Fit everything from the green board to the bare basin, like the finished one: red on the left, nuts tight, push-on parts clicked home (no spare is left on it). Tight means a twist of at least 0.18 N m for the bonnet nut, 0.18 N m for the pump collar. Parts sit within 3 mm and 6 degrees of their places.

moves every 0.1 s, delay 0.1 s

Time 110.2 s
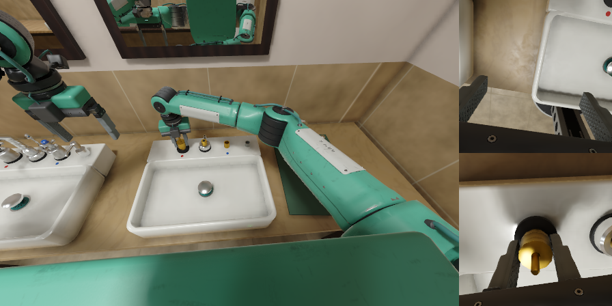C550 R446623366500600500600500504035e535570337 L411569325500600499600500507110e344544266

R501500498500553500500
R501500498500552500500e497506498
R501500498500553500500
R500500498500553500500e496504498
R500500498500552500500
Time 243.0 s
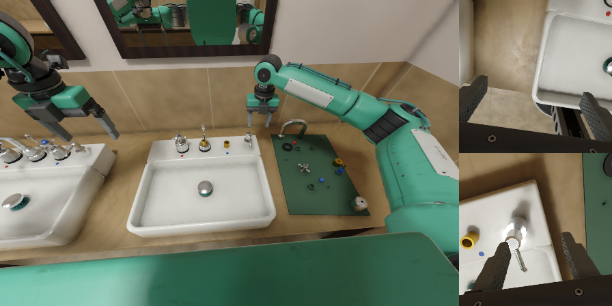C550 R532603377500600500600500493072e613565328 L410569325500600499600500507110e344544266

R545519511500519500500
R545518510500519500500
R544518510500518500500e521503484
R545518511501519500500
R544518511501519500500
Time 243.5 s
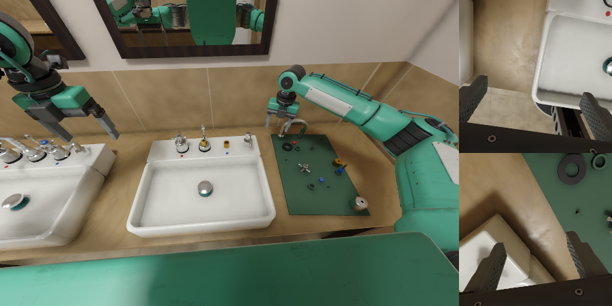C550 R555613384500600500592500460072e625568319 L410569325500600499600500507110e344544266

R538518509500518500500
R532520508500516500500
R526529506500511499500
R521538504500506499500
R512543502
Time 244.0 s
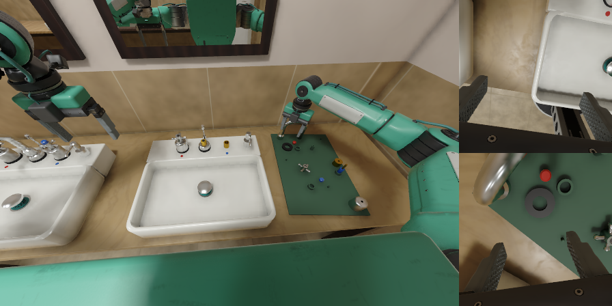C550 R573626389500600499577500437072e630574314 L410569325500600499600500507110e344544266

R505539500
R500529499501500500500e497509500
R500517499
R500507499
hold
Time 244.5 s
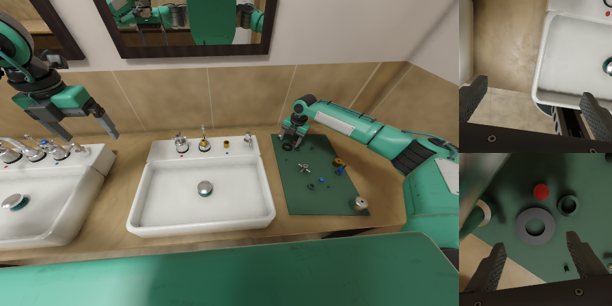C550 R575642389500600500577500436072e629578313 L410569325500600499600500507110e344544266

hold
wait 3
R499498499
hold
R499499499
hold
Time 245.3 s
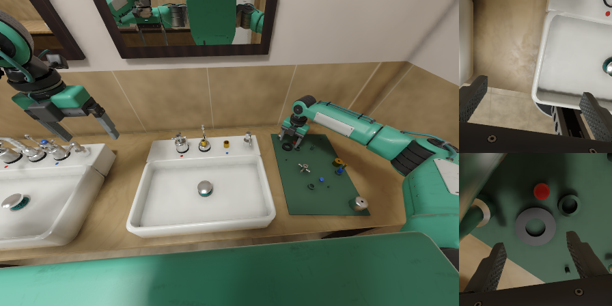C550 R574642389500600500577500436072e629578313 L410569325500600499600500507110e344544266

hold
R502504500
R503510501
R503517501
R502520500
R502516499
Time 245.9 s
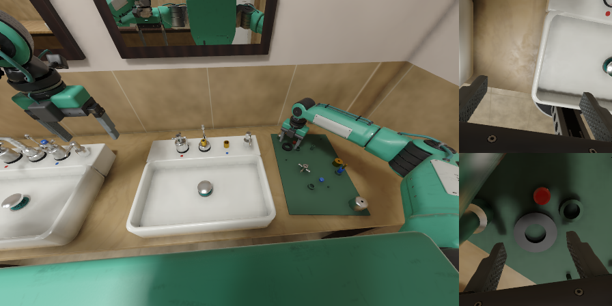C550 R575647390500600500577500436072e628581313 L410569325500600499600500507110e344544266

R501511499
hold
R500501499
hold
R500499499500500500460
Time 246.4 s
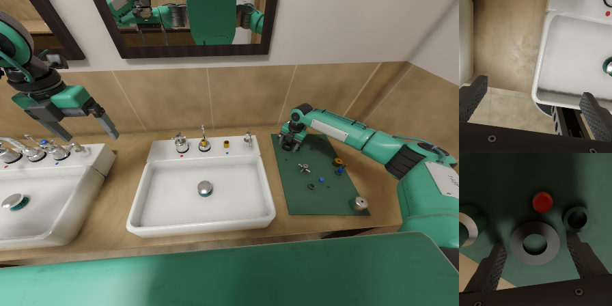C550 R575651390500600500577500436072e627582313 L410569325500600499600500507110e344544266

R501499499500500500460
R501499499500500500460
R500499499500500500490
R500495499500500500490
R500489499500500500490
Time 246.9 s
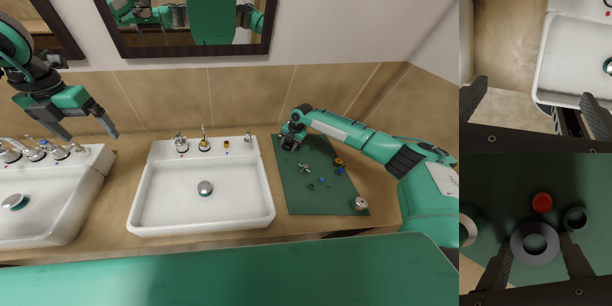C550 R575651390500600500577500436055e627582313 L410569325500600499600500507110e344544266

R500484499
R500484499
R500489500
R500495499
R500498499
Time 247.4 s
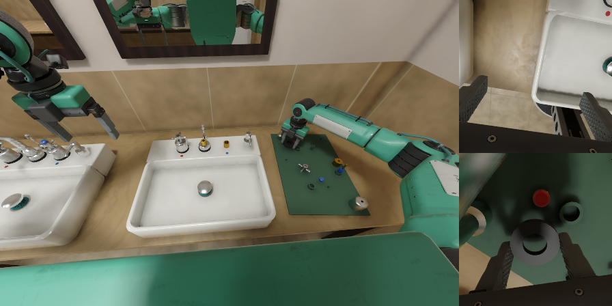C550 R575645390500600500577500436055e628580313 L410569325500600499600500507110e344544266

R500499499
hold
R500495499
R500487499
R500473499
R500459499e503482503
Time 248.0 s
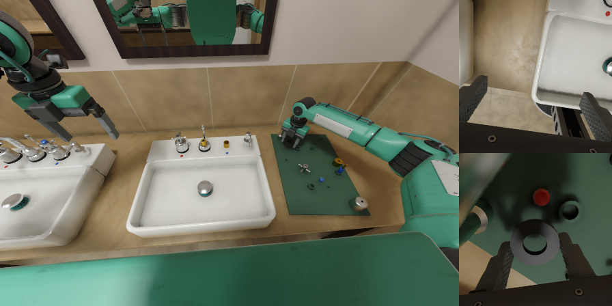C550 R575642390500600500577500436055e629578313 L410569325500600499600500507110e344544266

R499448499
R499445499
R494446498
R487448497
R475457494500497500500
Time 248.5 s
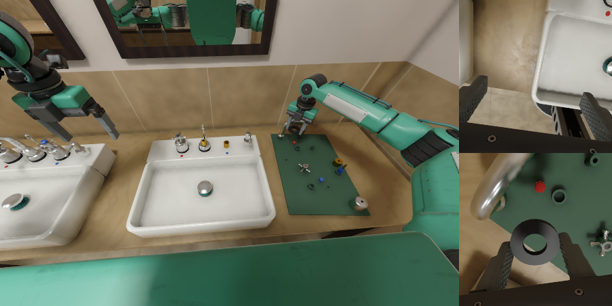C550 R574616390500600500577500436055e630568315 L410569325500600499600500507110e344544266

R463470490500491500500e485490515
R454485488499487500500e481493517
R449494487500487500500
R447499487500488501500
R446499486500488501500
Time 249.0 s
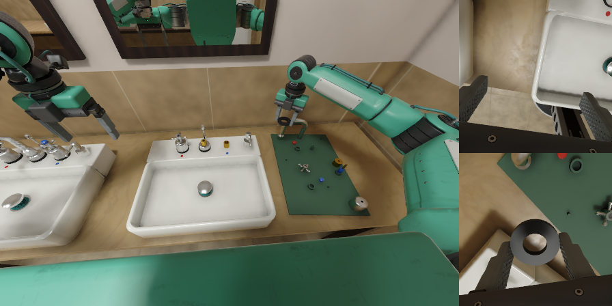C550 R552605384501600500587500450055e620566323 L410569325500600499600500507110e344544266

R447498486500489501500
R447499486500489500500
R447499487500488500500e465500519
R447499487500488500500e464498518
R448498487500489501500
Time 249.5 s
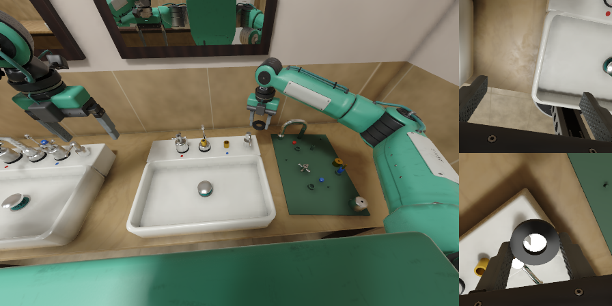C550 R524605377500600500595500470055e603566333 L410569325500600499600500507110e344544266

R447499486500488501500
R450503487500488500500
R452509487500489500500
R464520490500492501500
R481532494e486514501
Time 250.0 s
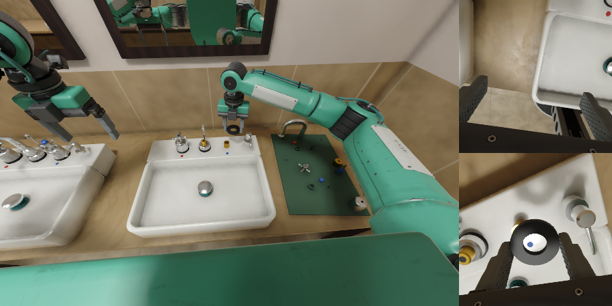C550 R498607371500600500599500489055e584569339 L410569325500600499600500507110e344544266

R495533497
R501525499
R502512499501500500500
hold
R501500499
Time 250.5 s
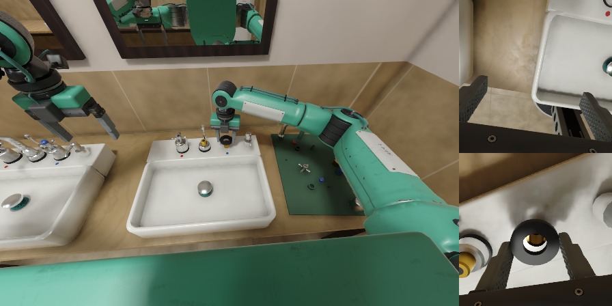C550 R495620370500600500600500491055e583574338 L410569325500600499600500507110e344544266

hold
hold
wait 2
R502499499
hold
hold
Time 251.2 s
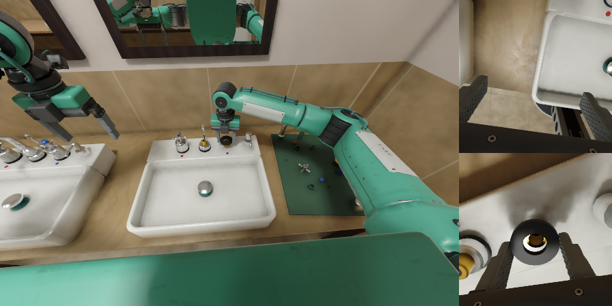C550 R495620370500600500600500491055e584574338 L410569325500600499600500507110e344544266

hold
R501500499
R501502498
R501503498
R501504499
R501505499
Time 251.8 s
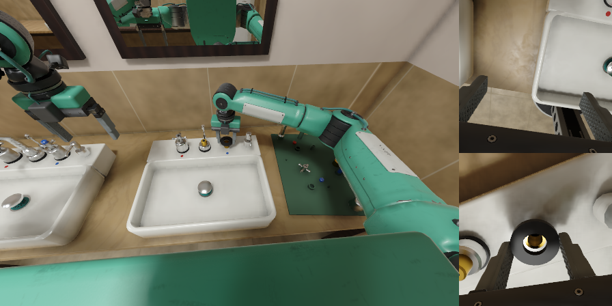C550 R495621370500600500600500491055e584574338 L410569325500600499600500507110e344544266

R501505499
R501505499
R502505499
R502505499
R501505499
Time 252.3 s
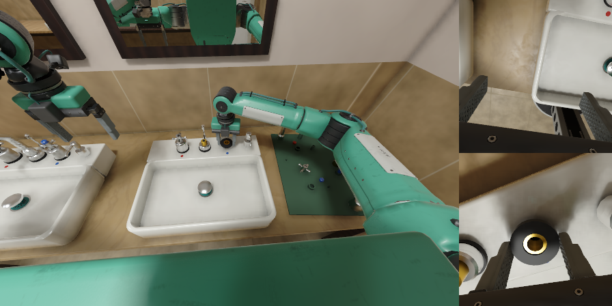C550 R495624370500600500600500491055e584576338 L410569325500600499600500507110e344544266

R501505499
R501505499
R501504499
R501505499
R501505499
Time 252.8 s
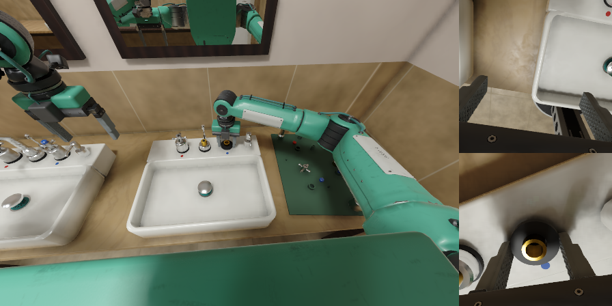C550 R495627370500600500600500491055e584578337 L410569325500600499600500507110e344544266

R501503499
hold
hold
R501501499500500500515
hold
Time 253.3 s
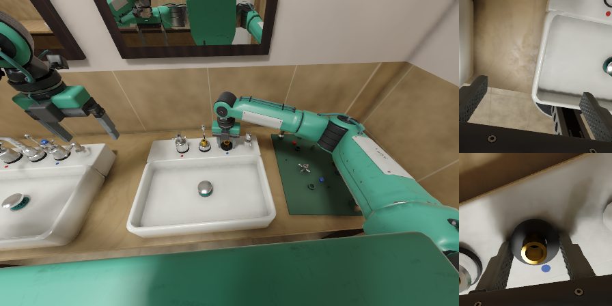C550 R496628370500600500600500491066e584578337 L410569325500600499600500507110e344544266

hold
hold
R500498499
R500489499
R500476499
R501458499
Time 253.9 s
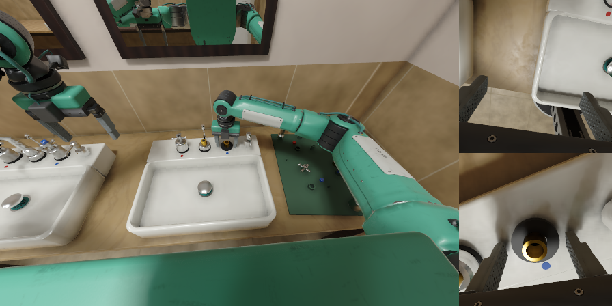C550 R495624370500600500600500491070e583576338 L410569325500600499600500507110e344544266

R505448499e502473505
R516448497
R530457495
R545477492499498500500
R555495491499497500460
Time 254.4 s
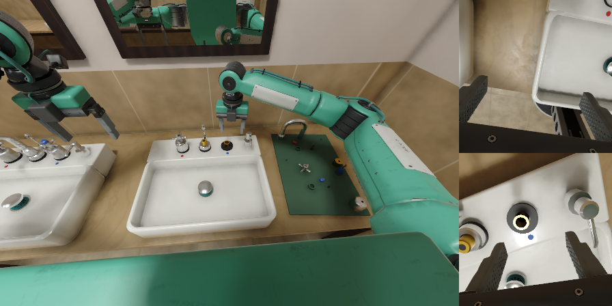C550 R506603368500600500600500492070e593566337 L410569325500600499600500507110e344544266

R559505490500497500460
R559507490500498500460e552501475
R558508490500498500475e548502473
R558508490500498500500e546503470
R557508490499498500500e544501468
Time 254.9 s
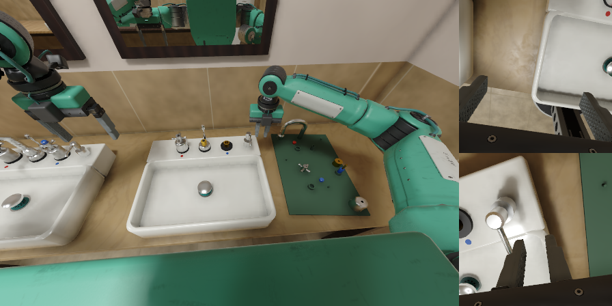C550 R536607364500600500600500497024e620568323 L410569325500600499600500507110e344544266

R559507491499498500500
R559507490500498500500
R558507490500498500500
R558507490500498499500
R558507490500498499500
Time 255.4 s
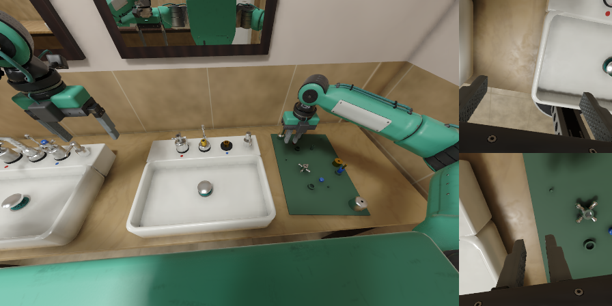C550 R566611360499600500600501501024e641566303 L410569325500600499600500507110e344544266

R557507490500498500500
R557507490500498500500
R557507490500498500500
R557507490500498499500
R557507490500498499500
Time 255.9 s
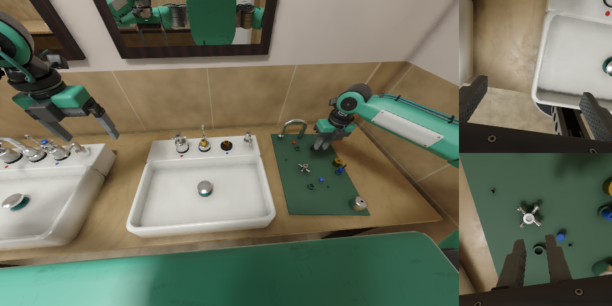C550 R596615355499600500600501505024e654563281 L410569325500600499600500507110e343544266

R558508490500498499500
R556508490500497500500
R553513491500497500500
R541522493
R527528495
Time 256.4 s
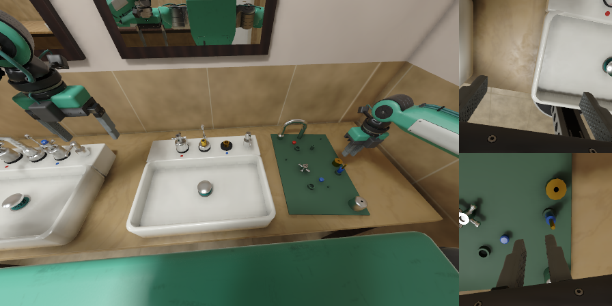C550 R623622352499600500600501509024e659558265 L410569325500600499600500507110e343544267

R513525497
R503517499
R499508499
hold
hold
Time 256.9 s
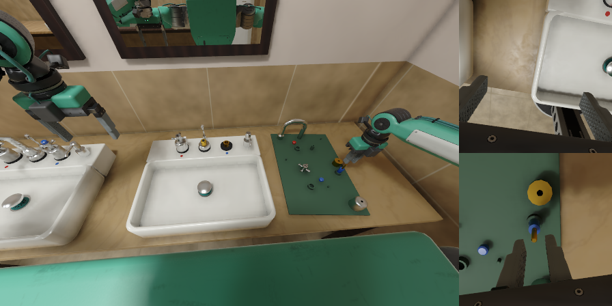C550 R627630351499600500600501509024e660559264 L410569325500600499600500507110e344544267

hold
hold
hold
R498499499
R497498499
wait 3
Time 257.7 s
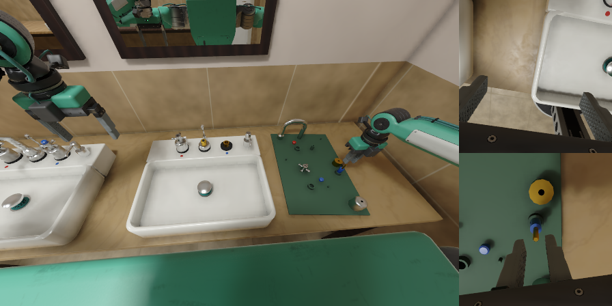C550 R626630351500600500600500509024e659559265 L410569325500600499600500507110e344544267

R500506499
R500514499
R500521498500500499500
R500522499
R500519499e499501506
R500514499
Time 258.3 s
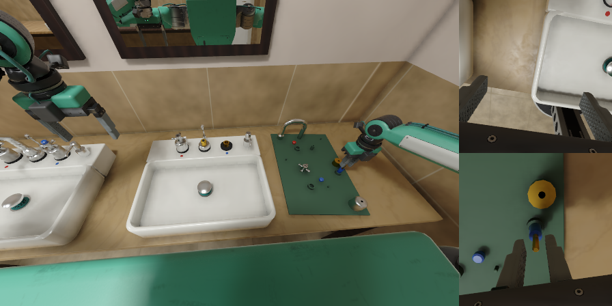C550 R626639351500600500600500509024e659561266 L410569325500600499600500507110e343544267

R500506499
hold
hold
R499499499500500500476
hold
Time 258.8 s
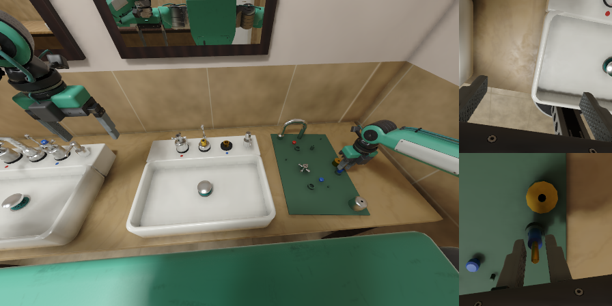C550 R626642351500600500600500509024e659561267 L410569325500600499600500507110e343544267

hold
hold
R500497500
R500490500
R500483499
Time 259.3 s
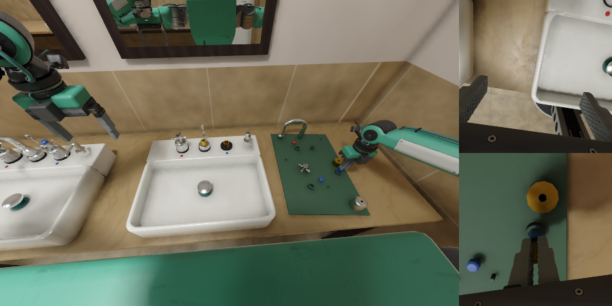C550 R626641351500600499600500509006e659560267 L410569325500600499600500507110e343544267

R500481499
R499483499
R500489499
R500496499
hold
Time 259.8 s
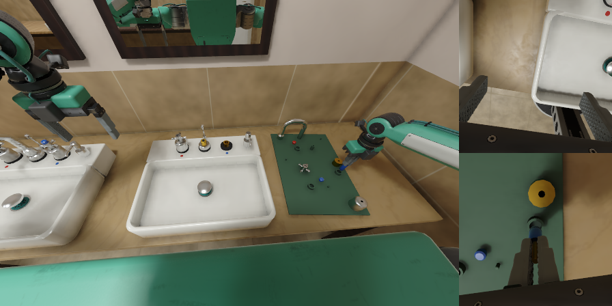C550 R626634351500600500600500509006e659559265 L410569325500600499600500507110e344544267

hold
hold
hold
R493492500
R484485502
R469479504
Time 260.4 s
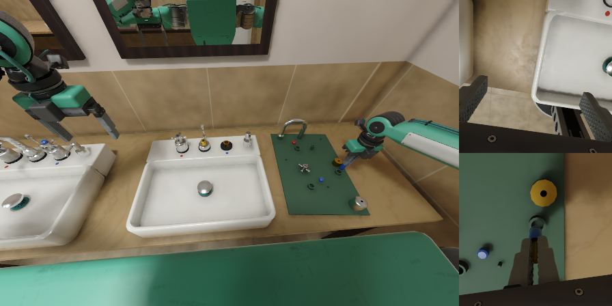C550 R623632351500600500600500509006e659559266 L410569325500600499600500507110e343544267

R456476507
R447476509
R444478509
R444479508500500501500
R445480508
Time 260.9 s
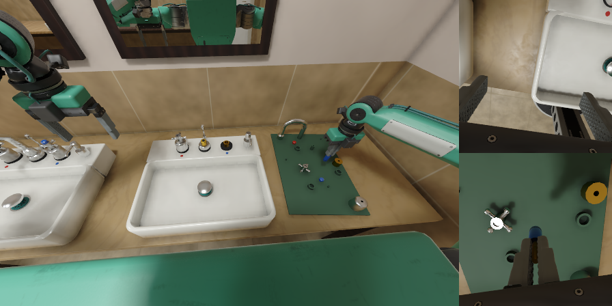C550 R597620355501600500600500509006e654563281 L410569325500600499600500507110e344544266

R445480508e480506540
R444480508e477502543
R445480508
R445480508
R445480508
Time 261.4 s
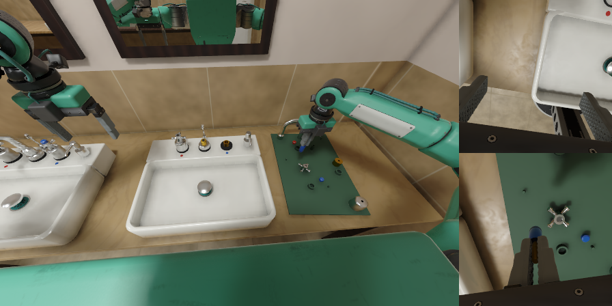C550 R569610360500600500600500509006e642565302 L410568325500600499600500507110e344543266

R444480508
R445480508
R445480508
R445480508e458492536
R444480508e456484534
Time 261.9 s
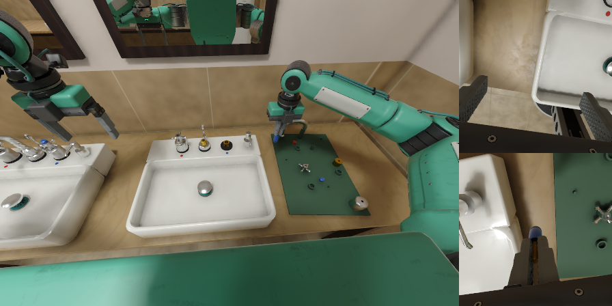C550 R540600364500600499600500509006e622564323 L410569325500600499600500507110e344543266

R446480508e457477530
R445480508e453481528
R444484508e451488525
R444491508501500501500e449494522
R447506508e453502517
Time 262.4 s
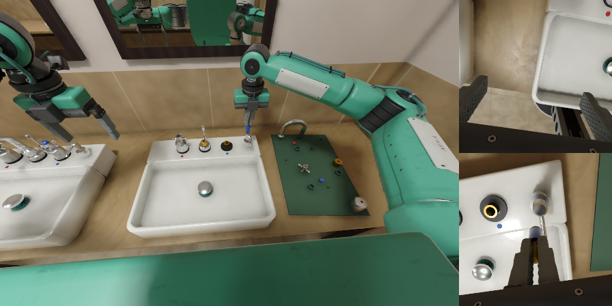C550 R511592368500600499600500509006e597556337 L410569325500600499600500507110e344544266

R453520507
R467535504
R481541502
R494534501
R500522499
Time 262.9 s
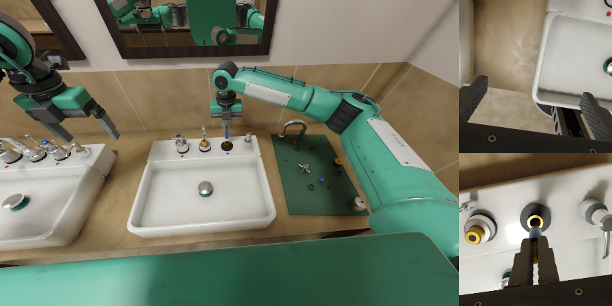C550 R495608371500600500600500509006e583564340 L410570325500600499600500507110e344544266

R501510499
hold
hold
hold
hold
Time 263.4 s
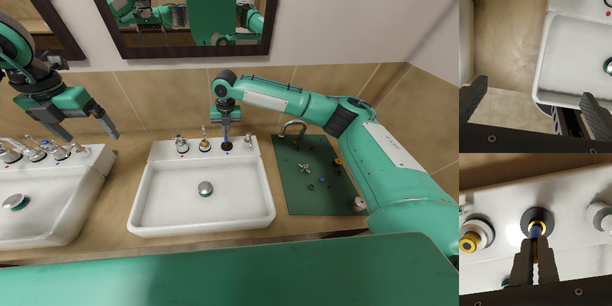C550 R495611371500600500600500509006e583566340 L410569325500600499600500507110e344544266

hold
R502499499
R503499499
R503499499
hold
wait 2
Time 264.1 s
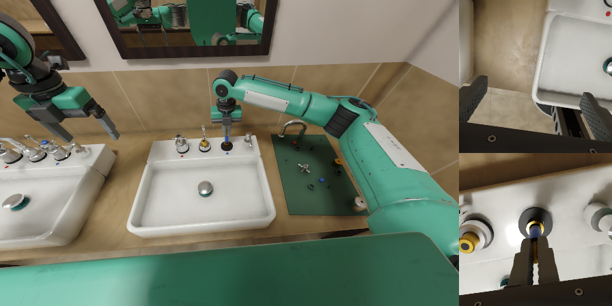C550 R496611371500600500600500509006e584566340 L410569325500600499600500507110e344544266

R501501499
R501503499
R501504499
R501505499
R501505499
R501505499
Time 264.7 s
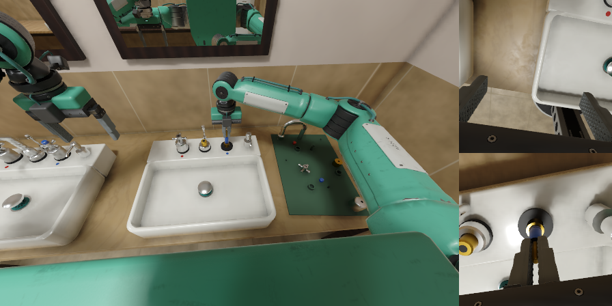C550 R496613371500600500600500509007e584567339 L410569325500600499600500507110e344544266

R501505499
R501505499
R501505499
R501505499
R501505499
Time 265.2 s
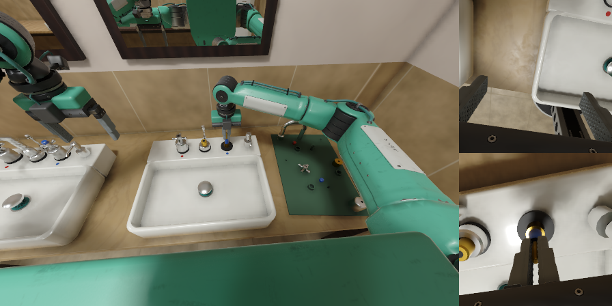C550 R496616371500600500600500509007e584569339 L410569325500600499600500507110e344544266

R501505499e498499501
R501505499
R501504499
R501504499
R501503499
